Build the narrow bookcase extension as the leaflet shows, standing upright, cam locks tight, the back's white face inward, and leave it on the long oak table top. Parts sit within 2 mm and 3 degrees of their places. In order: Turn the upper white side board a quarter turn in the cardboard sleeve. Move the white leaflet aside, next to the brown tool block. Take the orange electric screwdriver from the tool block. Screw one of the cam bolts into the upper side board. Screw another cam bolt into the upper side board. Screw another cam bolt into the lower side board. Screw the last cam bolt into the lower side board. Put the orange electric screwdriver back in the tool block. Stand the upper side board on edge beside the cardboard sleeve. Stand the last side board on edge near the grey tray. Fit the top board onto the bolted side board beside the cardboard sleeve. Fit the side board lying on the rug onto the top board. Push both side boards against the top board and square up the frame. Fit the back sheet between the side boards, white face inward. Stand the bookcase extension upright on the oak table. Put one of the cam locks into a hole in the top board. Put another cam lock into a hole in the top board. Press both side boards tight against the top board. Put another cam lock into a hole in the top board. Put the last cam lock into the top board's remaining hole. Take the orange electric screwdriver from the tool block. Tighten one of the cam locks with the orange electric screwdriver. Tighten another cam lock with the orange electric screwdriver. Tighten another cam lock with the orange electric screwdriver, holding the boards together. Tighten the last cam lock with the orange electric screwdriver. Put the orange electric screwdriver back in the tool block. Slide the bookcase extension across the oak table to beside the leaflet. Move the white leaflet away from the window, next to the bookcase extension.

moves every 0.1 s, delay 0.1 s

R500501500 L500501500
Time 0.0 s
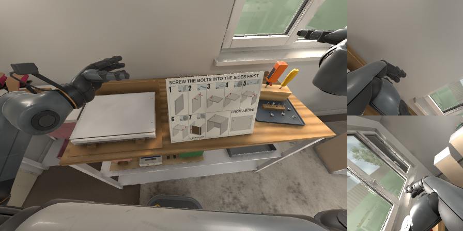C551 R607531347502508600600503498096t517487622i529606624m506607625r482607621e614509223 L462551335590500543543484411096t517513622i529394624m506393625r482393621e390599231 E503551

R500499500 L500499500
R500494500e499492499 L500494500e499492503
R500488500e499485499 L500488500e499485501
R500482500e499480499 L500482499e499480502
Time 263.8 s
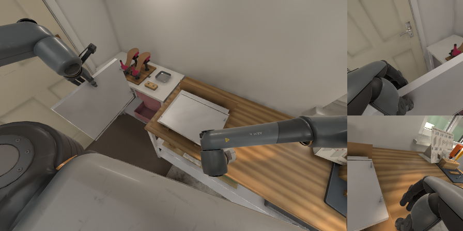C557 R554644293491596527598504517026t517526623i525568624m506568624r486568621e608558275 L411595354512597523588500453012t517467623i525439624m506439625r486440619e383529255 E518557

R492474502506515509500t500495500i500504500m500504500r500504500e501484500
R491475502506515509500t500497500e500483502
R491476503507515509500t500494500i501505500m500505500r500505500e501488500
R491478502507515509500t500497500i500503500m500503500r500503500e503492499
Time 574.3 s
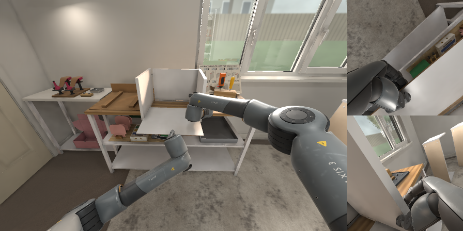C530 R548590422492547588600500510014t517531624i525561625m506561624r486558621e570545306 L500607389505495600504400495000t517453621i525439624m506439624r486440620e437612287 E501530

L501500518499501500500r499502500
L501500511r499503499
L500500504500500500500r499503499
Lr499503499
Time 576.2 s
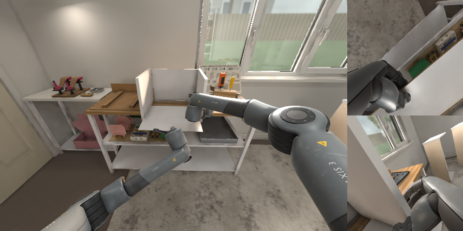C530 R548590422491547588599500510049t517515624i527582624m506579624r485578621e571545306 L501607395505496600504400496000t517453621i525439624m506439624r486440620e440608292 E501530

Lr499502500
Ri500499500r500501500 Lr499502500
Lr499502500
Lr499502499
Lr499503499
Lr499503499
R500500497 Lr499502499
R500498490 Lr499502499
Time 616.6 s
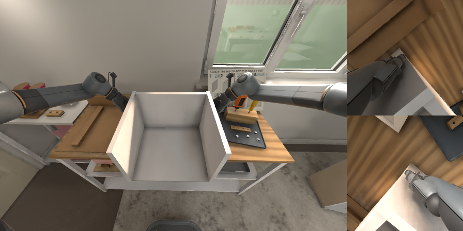C545 R540605372403526504526596506030t558603574i533644595m506655599r478646595e608540288 L459605373596527501527404494029t558397574i533356595m506345599r478355596e393546287 E501545

R479479510504498514500r501495506 L527478510504503486500r501507507
R478475511505498513500r501494507 L526476510506502486500r501507508
R477474511506498512500r501493508 L527473511506502487500i498510510
R476471513507498512500i499491510 L526471515506503487500i498510511r501508509
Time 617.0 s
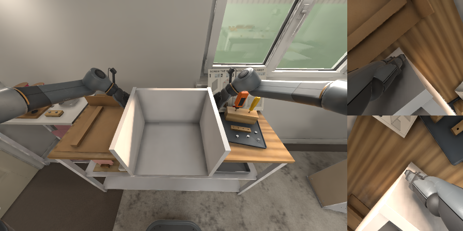C545 R541601377403525505525596509031t558603574i534645593m506656597r478647594e606539288 L460601377597525502525404490031t558397574i534355594m506344598r478354595e394546288 E501545

R476467518507497512500 L526468518507503487500i498511511
R477467520507497513500i498490510r501492509 L527466520507503487500r501509510
R477465519508497513500i498490511r501491510 L527465521507504487500i498511512r501510510
R476465515508497512500i498489512m500466527 L527465517508504487500i498511512
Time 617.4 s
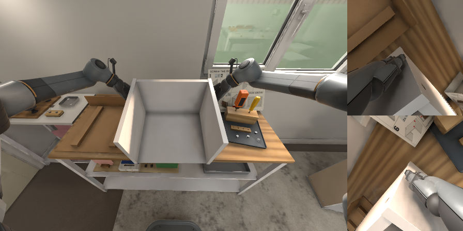C545 R541593386403524507525595517031t558603574i534645594m506656597r478647594e603539291 L460593387597524503525405482030t558397574i534356594m506344598r478354595e398546292 E501545

R475465507508497512500i498488512r501490510 L528465508508504488500i498512512r501510510
R475464497509496512500i498487513r501490511 L527465496509504488500r501510511
R475464488510496512500i498487513r502489512 L527465489509505487500i498512512
R474464484510496512500i498487513 L527465484510505487500i498513513r501511511
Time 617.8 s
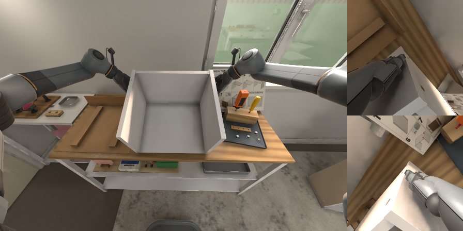C545 R542584390404524510526593526031t558603574i534644594m506656597r478646594e602537291 L461584391597524505525407473030t558397574i534356595m506345598r478354595e400544293 E501545

R474464484510495512500i498487513r502488512 L528465484510505488500i498513513
R475465485510494512500 L528466484510506488500i498513513r501511511
R475468486510493512500i498486514 L527468485510507488500i498513513r502511512
R474470486511493512500i498486514r502487513 L526471485510507487500i498514513r502512512
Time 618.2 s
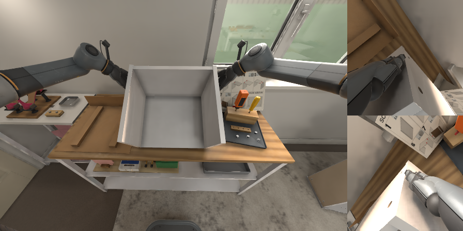C545 R542575387404523513526589537030t558603574i534644595m506656598r478646595e608534285 L461575388597524508525411462030t558397574i533356595m506345598r478355596e395540288 E501545

R473470486511493511500 L527472485510507488500i498514514
R473473485510493511500i498486514r502487513 L526474486509508488500i498514514r502511511
R473475486509492511500i498485514 L526477486508508488500r502512511
R473479487507492511500r502486514 L527480487507508489500
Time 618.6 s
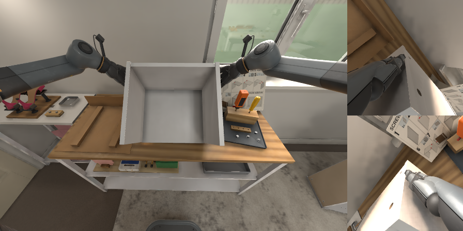C545 R543569384404521516527584546030t558603574i533644595m506655598r478646595e612532280 L461569385597522511525415453029t558397574i533357596m506345599r478355596e391539283 E501545

R474481489506492511500i498485514 L527483489506509489500i498514513
Rr502486514 L526484491
R473484492504491510500 Lr502512512
Ri498486514
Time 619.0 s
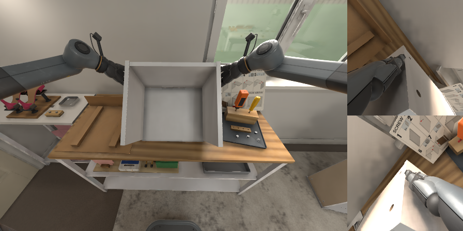C545 R543568383404521517527583549029t558603574i533643596m506655599r478645596e613532278 L461567384597522512525418449029t558397574i533358597m506346600r478356597e389538280 E501545

R473485492r502486513 Li498513512
Li498513512
R473486491i498487513 L528488490
Ri498485513r502486513 Li498512512r502511511
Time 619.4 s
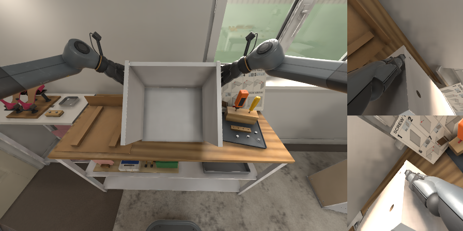C545 R543567383404521518527582550029t558603574i533643597m506654600r478644597e613531277 L460567384597522513525418449028t558397574i533358597m506346600r478356597e389538280 E501545

Li498512512
Ri498485513 Li498512512
Ri498487512
Ri498487512m500469524 Li498512511
Li498511511
Rm500470524
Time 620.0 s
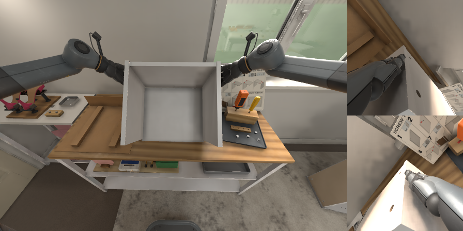C545 R543567383404521518527582550028t558603574i533642597m506654600r478644597e614531277 L461567384597522513525418448029t558397574i533358597m506346600r478356597e389538280 E501545

Li498512511
Ri498488511 Li498512511
Ri498488511r502487512 B503500500
Ri498488511 Li498512511r502511511 B513500500
Ri498488511m500469524 B528500500
Ri498488511 B541500500
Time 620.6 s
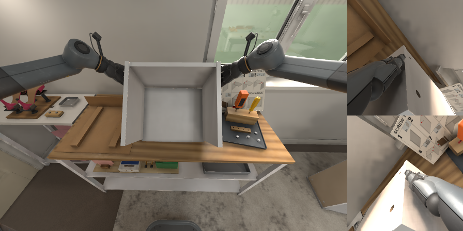C545 R543567383404521518527582550029t558603574i533642597m506654600r478644597e614532279 L461567384597522513525418449029t558397574i533358597m506346600r478356597e389538281 E501545

Rm500468524 Lr502511510 B548500500
Ri498489511 B549500500
Ri498489511 B543500500
Ri498489511 B531500500
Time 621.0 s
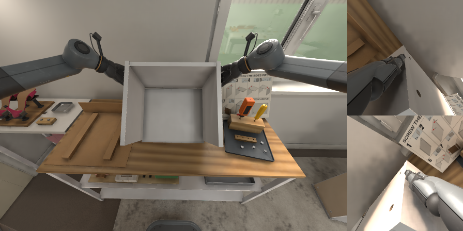C545 R543568383404521517527583549028t558603574i533642597m506654600r478644597e613531276 L461568384597522512525417450029t558397574i533358596m506346600r478356597e389538279 E501545

Lr502512511 B517500500
hold
Ri498489511
Rr502488511 Lr502511511
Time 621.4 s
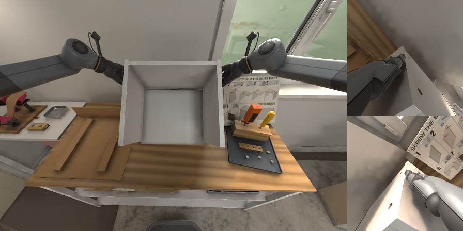C546 R543570379404522517527584548029t558603574i533643597m506654600r478644597e614531266 L460570380597522512525417451029t558397574i533357596m506346600r478356597e388537268 E501545

Li498512512
Ri498489511 Li498512512
Li498512512
Ri498489510 Li498512512
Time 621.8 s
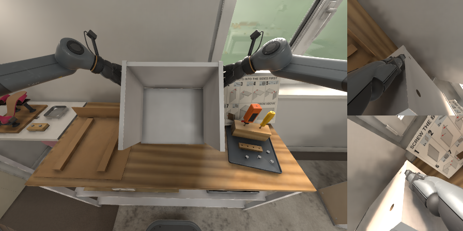C546 R543567376404521517527582550029t558603574i533643596m506655599r478644596e616530266 L461567377597522512525418448029t558397574i533357596m506346600r478356597e386536268 E501545

Ri498489510r502487513
Ri498489510 Li498511511
Ri498489510 Li498511511 B500500500
Ri498489511 Li498511511
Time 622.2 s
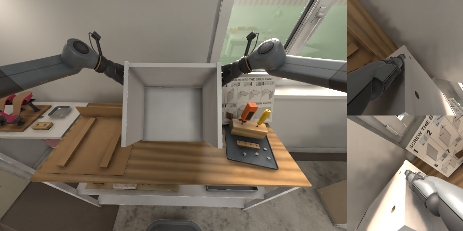C545 R543567383404521518527582550029t558603574i533642597m506654600r478644597e614531277 L461567384597522513525418449029t558397574i533357597m506346600r478356597e389538279 E501545

hold
Ri498488511
Ri498489511 Lr501510510
Rr502488511 Li498511511
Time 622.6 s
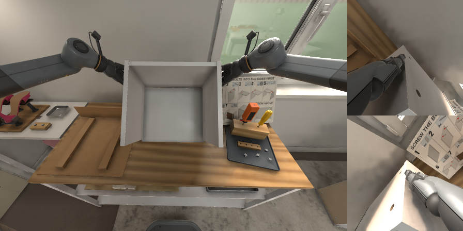C545 R543567382404522517527582550029t558603574i533642597m506654600r478644597e614531276 L461567383597522512525418448029t558397574i533357596m506346600r478356597e389537278 E501545

Ri498489510 Li498511511
Ri498489510 Li498511511
Li498511511
Ri498489510 Li498511511
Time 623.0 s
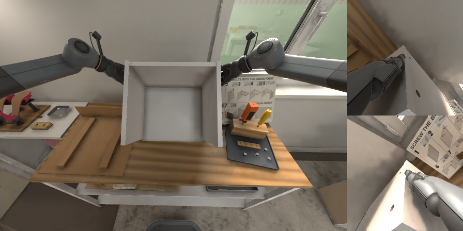C545 R543567383404522517527582550028t558603574i533642597m506654600r478644598e613531277 L461567384597522512525418449029t558397574i533357596m506346600r478356597e389538279 E501545

Ri498489511 Li498511511
Ri498489511r502489511 Li498511511
Ri498490510 Li498511511
Ri498490510 Li498511511
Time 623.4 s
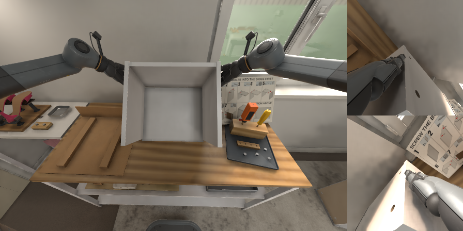C545 R543567383404522517527582550028t558603574i533642597m506654600r478644597e613531278 L461566384597522512525418448029t558397574i533357596m506346600r478356597e389538281 E501545

Ri498490510
Ri498490510r502489511 Li498511510
Ri498490510 Li498511510
Ri498490510r502489510 Li498512510
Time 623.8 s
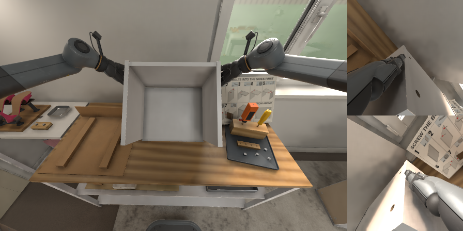C545 R543567383404522517527582550029t558603574i533642597m506654600r478644597e613531278 L461567384597522512525418449029t558397574i533357596m506346600r478356597e389538280 E501545

Ri498490510
Ri498490510 Li498512511
Ri498490510 Li498510510r501510510
Ri498490510 Li498510510
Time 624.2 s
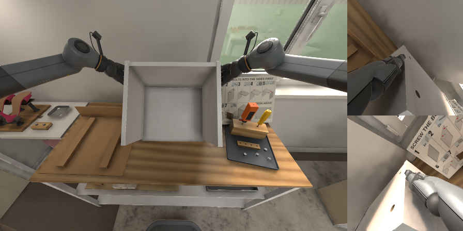C545 R543567383404521517527582550029t558603574i533642597m506654600r478644597e613531278 L461567384597522512525418449029t558397574i533358596m506346600r478356597e389538280 E501545

Ri498490510r502489511 Li498510511
Ri498490510 Li498511511
Ri498490510 Li498512512r501509510
Ri498490510r502490511 Li498512512
Li498512512
Li498512512
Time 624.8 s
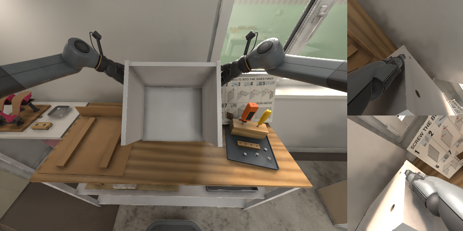C545 R543567383404521517527582550029t558603574i533643597m506654600r478644597e613531278 L461566384597522512525418449029t558397574i533357596m506346600r478356597e389538280 E501545

Rr502488511 Lr501509509
Ri498491510r502487512 L527491492i498512511
R473488491504491511500i498491510r502488511 L527490490503509488500i498512511r501508508
R473487488506491511500i498491509r501490509 L527489487505509488500i498512511
R473485484507492511500i498491509 L527486484507509489500i498512511
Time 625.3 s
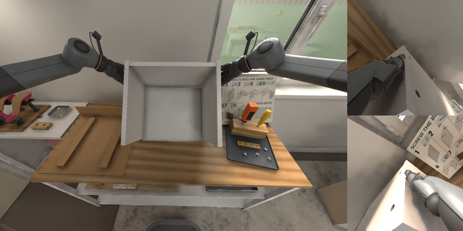C545 R543567383404522517527582551029t558603574i533643597m506654600r478644598e613531277 L460566384597522512525418448029t558397574i533357596m506346600r478356597e389538280 E501545

R474484484508491511500i498492508 L527485482508509489500i498512512
R474482483509491510500i498492508 L527484482508509489500i498512512
R473483483510491510500i498491509 L527484482509509489500i498512512r501508507
R474484483510491510500i498491509 L526485483510510489500i498512512
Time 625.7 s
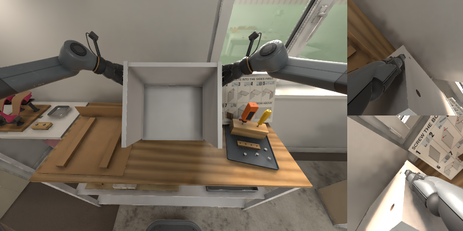C545 R543565380404520518527578556029t558603574i533643596m506654600r478644597e616531274 L460565381597521514525422443029t558397574i533357596m506346600r478356597e386538276 E501545

R474485483510490510500i498490509r502489511 L526486482510510489500i498512512r501509508
R473484483510490509500i498490509 L526486484509510490500i498512512r501509508
R473485484509490509500i498490509 L526486485508511491500i498512512r501510509
R473486486508490509500i498490510 L526487487507511491500i498512511
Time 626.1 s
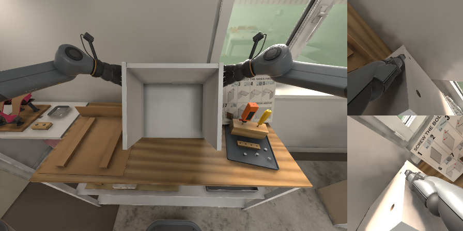C545 R543564376404519520527574562029t558603574i533643596m506654600r478644597e619532269 L460564377597519516525427437029t558397574i533357597m506346600r478356597e384538271 E501545

R474487489507489509500i498489510 L527488488506511491500i498512511
Ri498489511 L526490489505511491500i498512511r501509509
R473488491505490509500i498489511 Li498512511
Ri498489511 Li498511511
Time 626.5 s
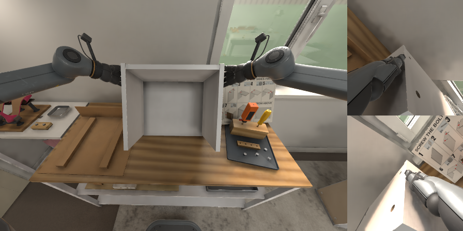C545 R543563374404518521527571565029t558603574i533642596m506654600r478644597e620532267 L460563375597518516524429433028t558397574i533358597m506346600r478357597e383538268 E501545

Ri498490510r502490511 Li498511511
R473488492i498490510 Li498511511
Ri498491510 Li498511511r501509510
Ri498491510r501491510 Li498511511
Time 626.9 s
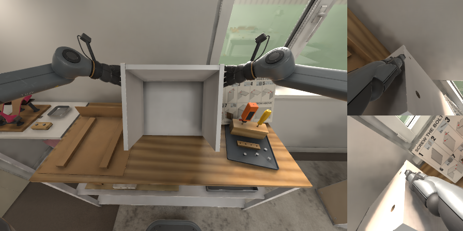C545 R543563374404517521527571565029t558603574i533642597m506654600r478645597e620532266 L460563375597518516524430433029t558397574i533357597m506346600r478357597e383538268 E501545

Ri498491510 Li498511511
Ri498492509r502490511 Li498511511r501508508
Ri498491509 Li498511511
Ri498491509r502489511 L527490492i498511511
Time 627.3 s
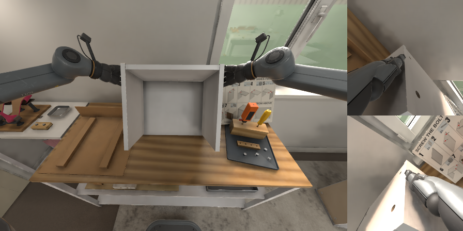C545 R543563374404517521527571565029t558603574i533643597m506654600r478645597e620532266 L460563375597518516524430433029t558397574i533357597m506346600r478356597e383538268 E501545

R474490486505489508500i498491509r502490510 L526491485504511491500i498511510
R475489476506489508500i498492508r502489510 L525492475506511491500i498511510
R475489469507489508500i498492508r502490510 L524492468506511491500i498511510
R475490466507490508500i498492508r501491508 L524493466506511492500i498511510r501507508
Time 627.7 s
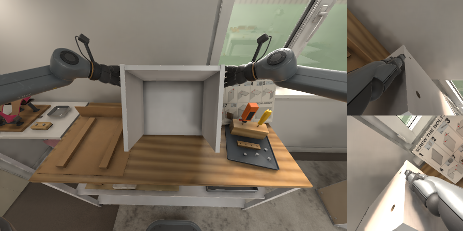C545 R543563371404517521527569567029t558603574i533643597m506654600r478644597e621532263 L460563372597517517524432431028t558397574i533358597m506346600r478356597e381538265 E501545

R476494467507490509500i498491508r502490509 L523495466506511492500i498511510r501507508
R476494467506490508500i498491508 L523497466506511492500i498511510
R476495465504490507500i498491508 L523498465i498511510
R475497463503490507500i498492507r502489509 L522498465502512493500i498511510r501508508
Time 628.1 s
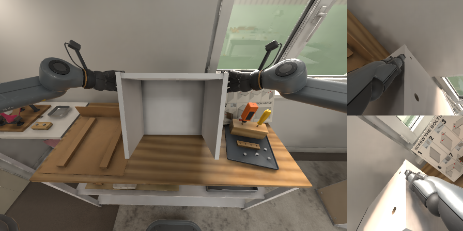C545 R543563361404515522527563573028t558603574i533641597m506653601r478643597e625533253 L460563362597516518524437426027t558397574i533359598m506347601r478356598e378536254 E501545

R475499463i498493507r502489510 L522500463501512493500i498510510r501508508
R475500464i498493507 L522502463i498510509
R476501466498489506500i498494507 L522504464498511492500i498509509m500530522
R476502467496489506500i498494507m500470523 L521504466495511492500i498508508r501507506
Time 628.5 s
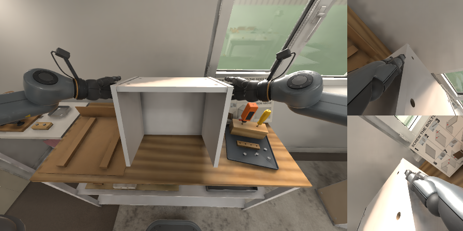C545 R543563348404513523526561575027t558603574i533640598m506653601r478643597e626532242 L459563349597515518524440424026t558397574i533360599m506348602r478358599e378531242 E501545

R475503468495490506500i498494507 L521503469493512493500i498507507m500528521r501506505
R475503470494490506500i499494506r502489510 L520503472492512492500i498506506
R476504474493489507500i499494506 L519504475492512492500i499505505r501503502
R476504476493490508500i499495505 L519505476493512492500i499504505m500527520r501503503
